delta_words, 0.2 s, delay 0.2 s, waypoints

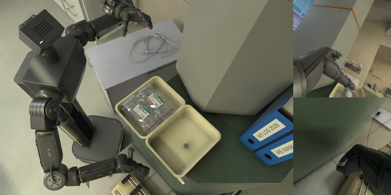R -10 1203 189, 9 97 21, 90 1 -44, 1, tips 12 29 104, 13 47 105, 6 37 55, -9 35 49, -18 34 44. L -40 570 580, 13 10 -99, -90 43 -8, 81, tips 13 10 103, 18 -89 104, 3 -89 105, -11 -90 102, -24 -88 86. Camera 2224, 0 89 46, 100 0 0

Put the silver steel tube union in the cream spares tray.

R right 1 up 111 near 8 tipaway 16 cw 1 tipright 9 close 1t501508498i501493497m500500501r501500501l500500501 L left 1 near 1
